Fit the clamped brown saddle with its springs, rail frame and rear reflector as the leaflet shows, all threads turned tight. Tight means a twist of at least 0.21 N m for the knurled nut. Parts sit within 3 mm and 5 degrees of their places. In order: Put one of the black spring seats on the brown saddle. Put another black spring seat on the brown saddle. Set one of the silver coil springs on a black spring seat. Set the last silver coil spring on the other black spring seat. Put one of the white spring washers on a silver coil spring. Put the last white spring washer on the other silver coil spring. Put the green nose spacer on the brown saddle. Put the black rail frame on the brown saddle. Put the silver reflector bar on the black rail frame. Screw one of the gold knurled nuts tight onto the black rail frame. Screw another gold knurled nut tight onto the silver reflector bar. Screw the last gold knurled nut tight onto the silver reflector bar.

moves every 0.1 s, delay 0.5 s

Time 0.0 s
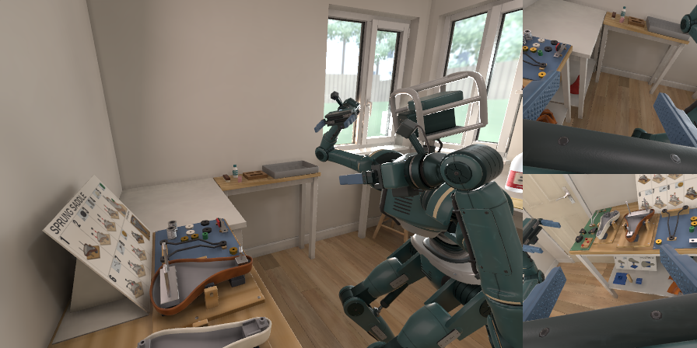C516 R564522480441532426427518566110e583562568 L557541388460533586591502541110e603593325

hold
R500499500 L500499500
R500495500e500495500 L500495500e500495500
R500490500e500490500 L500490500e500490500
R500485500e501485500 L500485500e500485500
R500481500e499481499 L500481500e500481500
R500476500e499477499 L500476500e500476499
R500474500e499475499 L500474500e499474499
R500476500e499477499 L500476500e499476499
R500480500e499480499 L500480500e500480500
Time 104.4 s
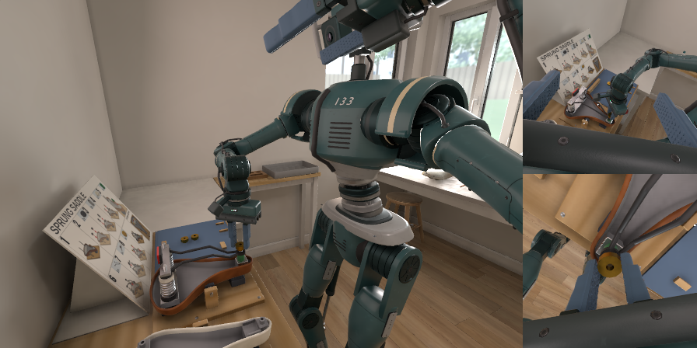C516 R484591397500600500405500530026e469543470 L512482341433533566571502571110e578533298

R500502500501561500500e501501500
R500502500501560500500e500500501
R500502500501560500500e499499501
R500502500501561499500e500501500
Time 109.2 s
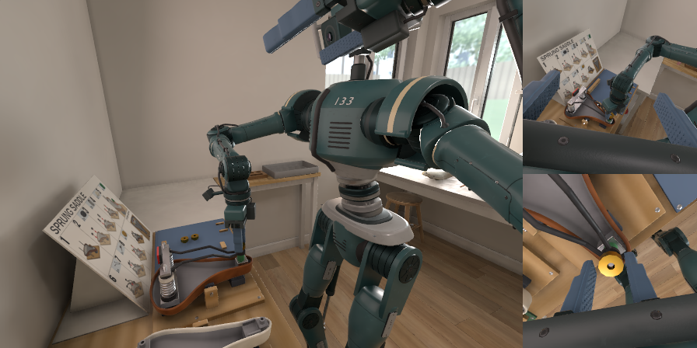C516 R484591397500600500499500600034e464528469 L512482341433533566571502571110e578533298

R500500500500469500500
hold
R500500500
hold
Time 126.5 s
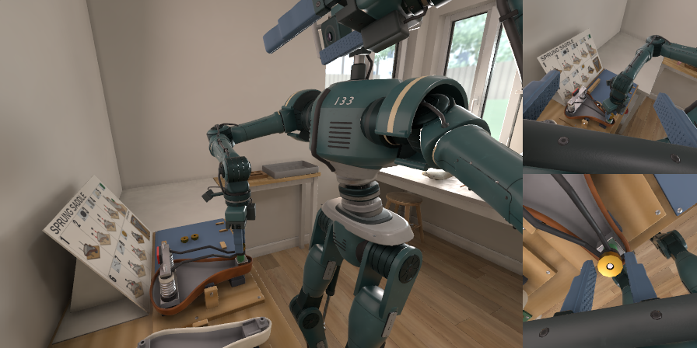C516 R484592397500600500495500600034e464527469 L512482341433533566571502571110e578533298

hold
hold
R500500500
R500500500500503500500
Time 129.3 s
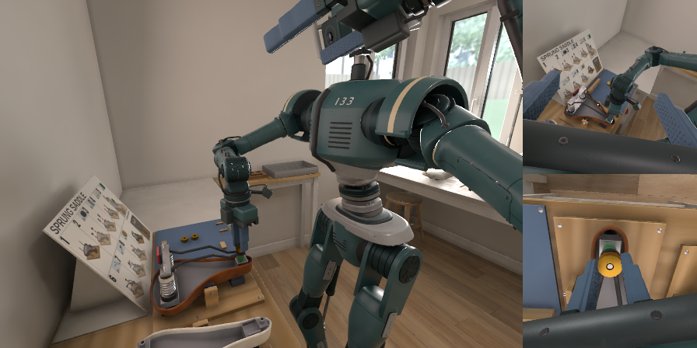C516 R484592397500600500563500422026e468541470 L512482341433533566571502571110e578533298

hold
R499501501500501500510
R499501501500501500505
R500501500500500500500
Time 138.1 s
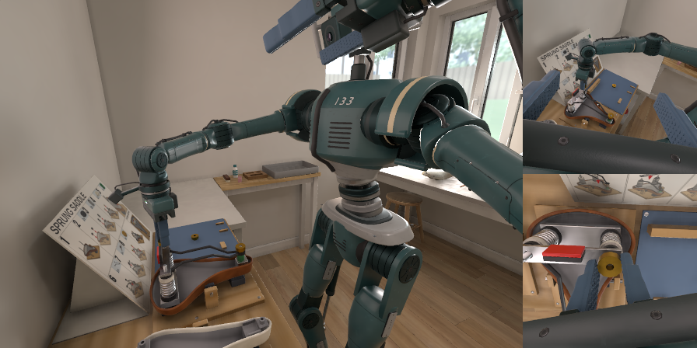C516 R435583391500600500439500579026e464524460 L512482341433533566571502571110e578533298

R500503501501553499500
R500503501501558499500
R500503501501560499500
R500503500501561499500e501503499
R500503500501561499500
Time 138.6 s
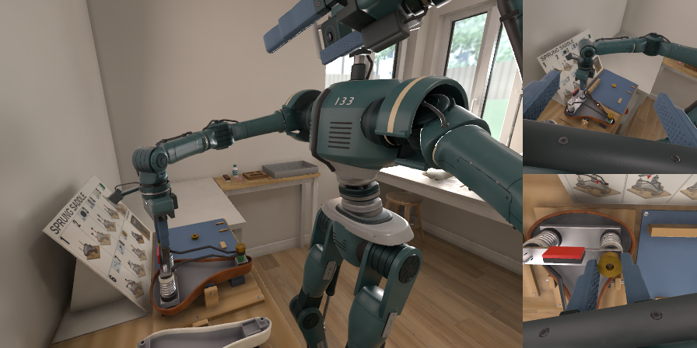C516 R435583391500600500446500584026e465524460 L512482341433533566571502571110e578533298

R500503500501561499500
R500503500501561499500
R500504500501560499500e501503499
R500504500501561499500e501502499
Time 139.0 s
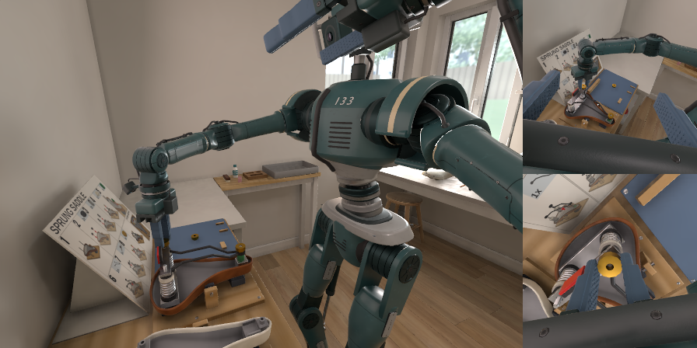C516 R435583391500600499522501598026e465525460 L512482341433533566571502571110e578533298

R500504501501561498500e501504498
R500504501500561498500e501506500
R500504501500561499500e501506501
R500504501501561499500e501504499
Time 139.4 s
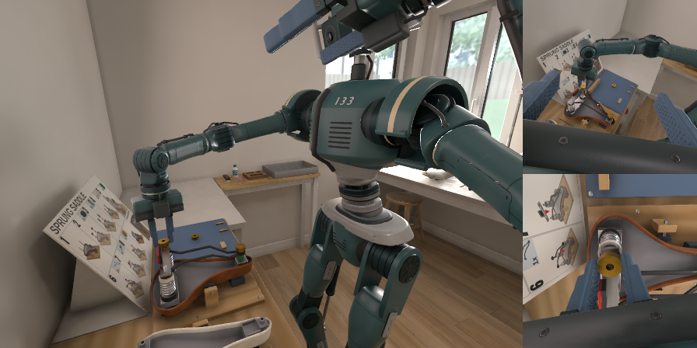C516 R435583391499600500588501548026e465526460 L512482341433533566571502571110e578533298

R500504501501561499500
R500504501500560499500
R500504501500560499500
R500504501501561499500
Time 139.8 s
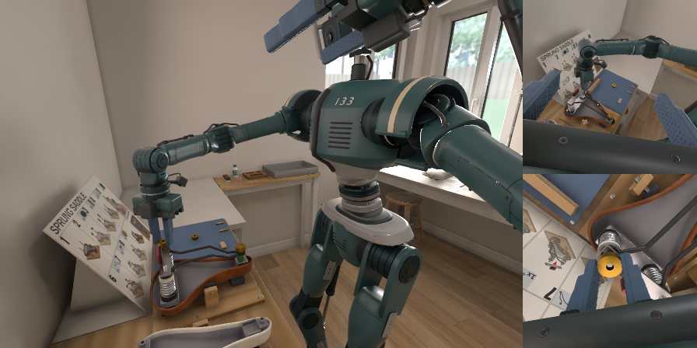C516 R435583391500600500594500465026e465527460 L513482341433532566571502571110e578533298

R500504501501561498500
R500504502500561499500e501506500
R500504502501561499500e501503501
R500504502501561499500
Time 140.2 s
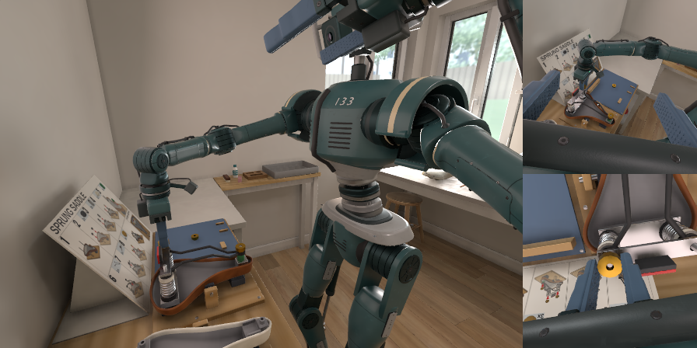C516 R435583391499600500535500406026e466529460 L513482341433532566571502571110e578533297

R500504502501560499500
R500504502501557499500
R500504502501550499500
R500504502501532499500
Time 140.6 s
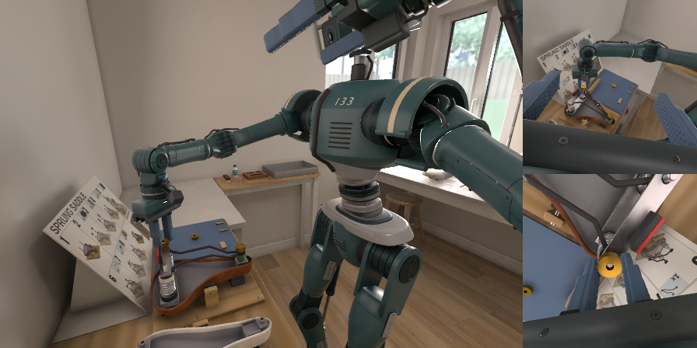C516 R435583391500600500452500412026e466531459 L513482341433532566571502571110e578533298

R500504502501510499510
R500504502501483499505
R500504502500462499500e498496501
R500499500499448500500e497493502
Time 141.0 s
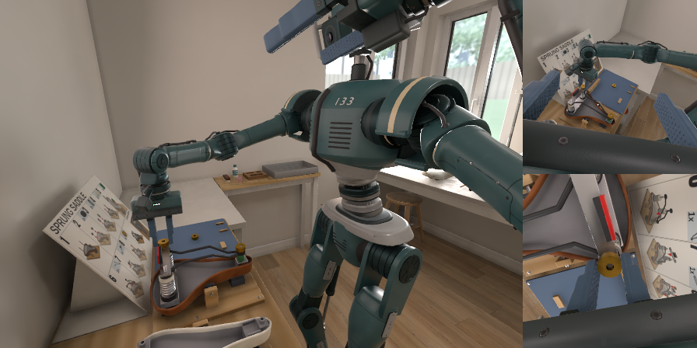C516 R435583390499600499403499476026e467533459 L512482341433533566571502571110e578533298

R500499500499442500500
R500499499499439500500
R500500500500439500500e498492501
R500500500500439501500
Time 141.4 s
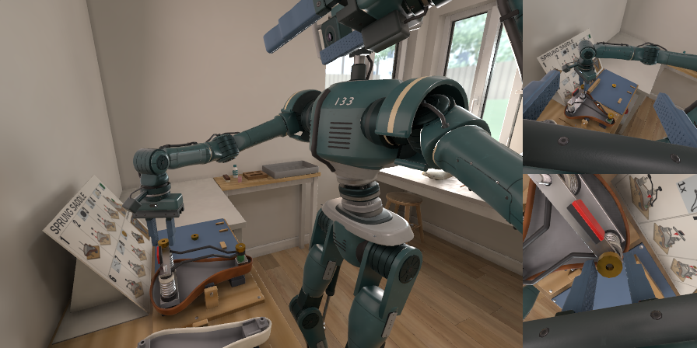C516 R435585391500600500400500493036e468535459 L512482341433533566571502571110e578533298

R500500500499439501500
R500499500499439500500
R499499500500439500500
R500500500500439500500e499494500
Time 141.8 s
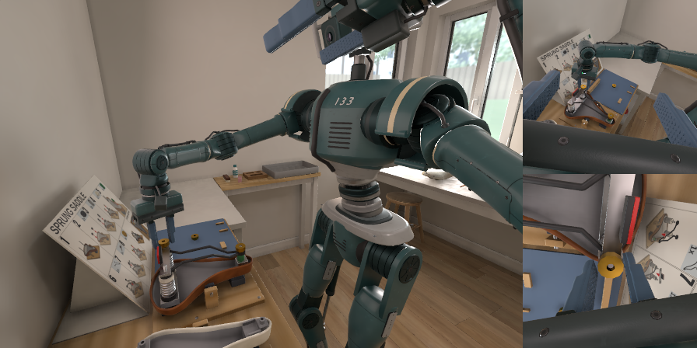C516 R435584391500600500434500425031e467532459 L512482341433533566571502571110e578533298

R501500499499439500500
R500499500499439501500
R500500500499439501500e498494501
R500500500499439501500
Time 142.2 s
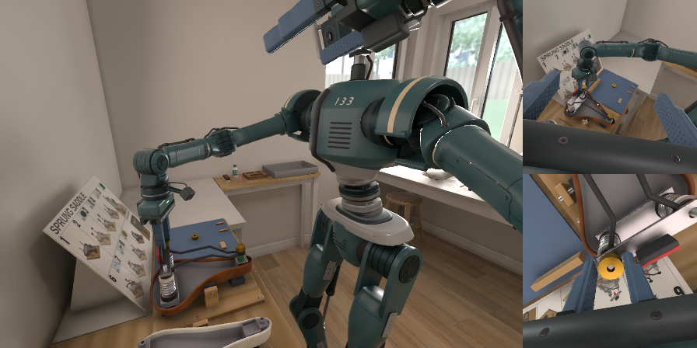C516 R435584391500600500516500401031e466530460 L512482341433533566571502571110e578533298

R500500500500439500500
R500500500500439500500
R500500500499439501500
R500500500499439501500e498494501
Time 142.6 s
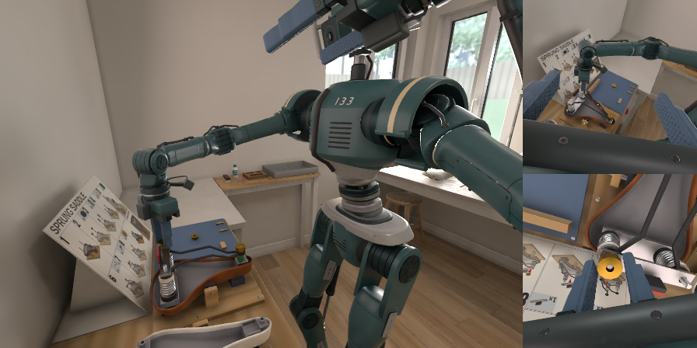C516 R435584391500600500586500448031e466528460 L512482341433533566571502571110e578533298

R500500500499439501500
R500499499500439500500
R500500500500439500500
R500500500499439501500
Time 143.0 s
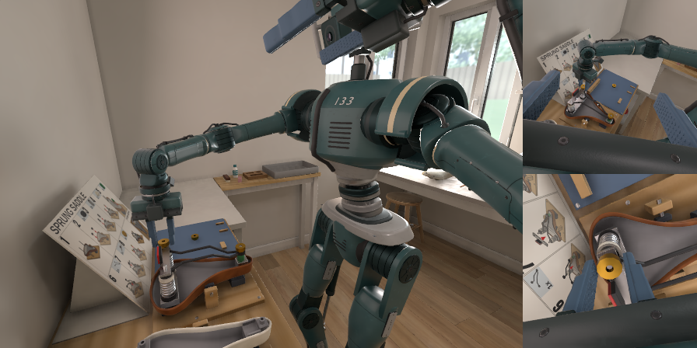C516 R435584391500600500595500532031e465527460 L512482341433533566571502571110e578533298

R500500500499440501500e499495502
R500500500499444500500
R499499500500450500500
R500500500500469500500
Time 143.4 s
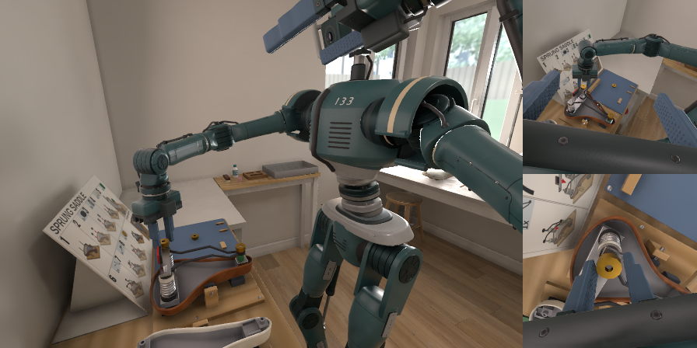C516 R435584391500600500546500589031e465525460 L512482341433533566571502571110e578533298

R500500500500488501500
hold
R500500500500500500500
R500500500
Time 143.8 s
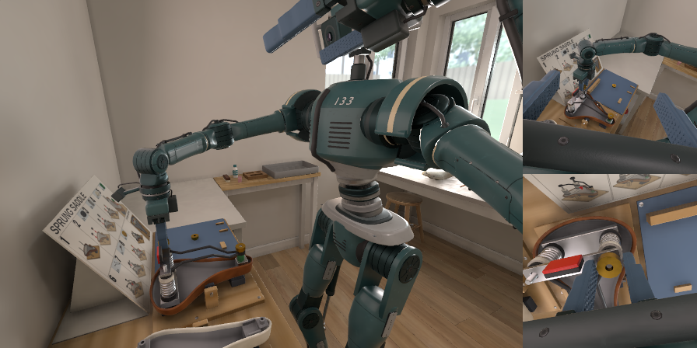C516 R435584391500600500454500589031e464523460 L512482341433533566571502571110e578533298

hold
R500500500500503500484
R500500500500520500500
R500500500500539500500
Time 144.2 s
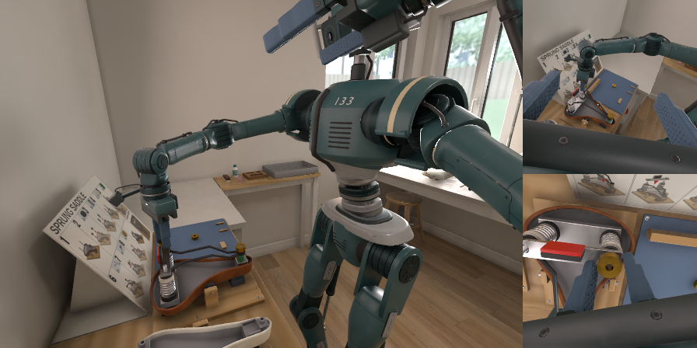C516 R435584391500600500432500573031e464523460 L512482341433533566571502571110e578533298

R500500500500553499500e499500498
R500500500501559499500
R500500500501561499500
R500500500501561499500
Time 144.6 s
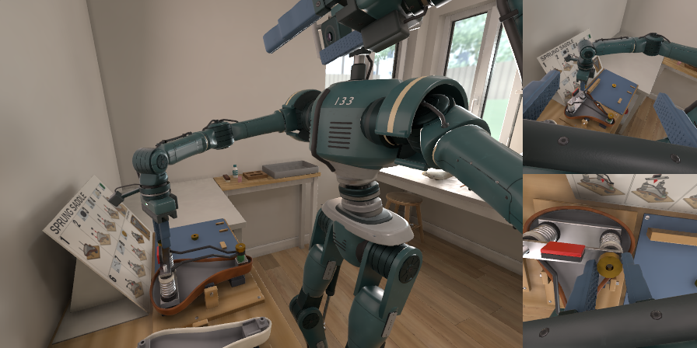C516 R435584391500600500434500576028e464523460 L512482341433533566571502571110e578533298

R500500500501561499500
R500500500501561499500e500500498
R500500500501561499500
R500500501501561499500
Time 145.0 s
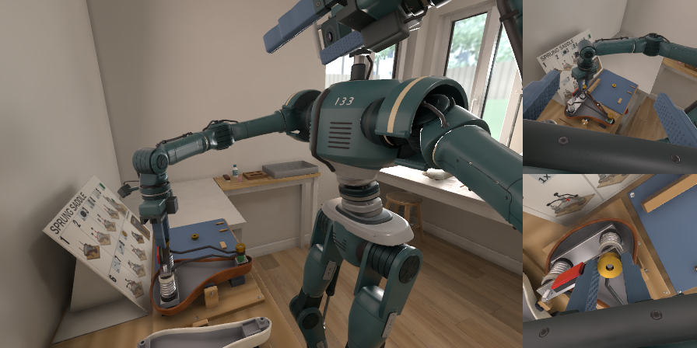C516 R435584391500600500504500600027e465524460 L512482341433533566571502571110e578533298

R500500501501561499500
R500501501501561498500
R500501501501562498500e501503498
R500501501501562498500
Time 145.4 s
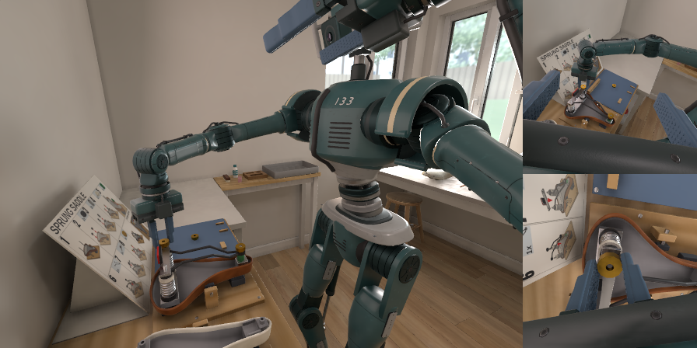C516 R435584391500600499572500570027e465526460 L512482341433533566571502571110e578533298

R500501501501561499500
R500501501501561499500
R500501501500561499500e500503499
R500501501500562499500
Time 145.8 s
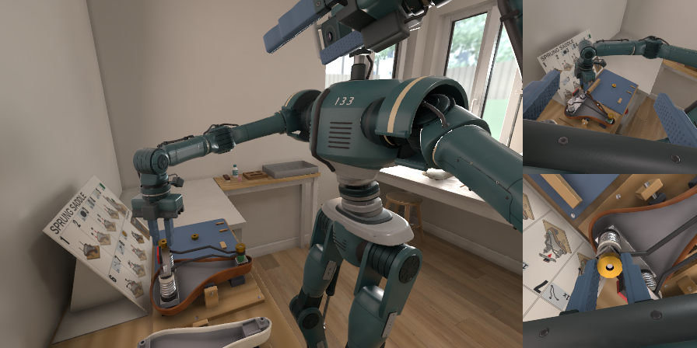C516 R435584391499600500598500480027e465527460 L512482341433533566571502571110e578533298

R500501501500561499500
R500501501501561499500
R500501501501561499500e502504499
R500501501501561499500
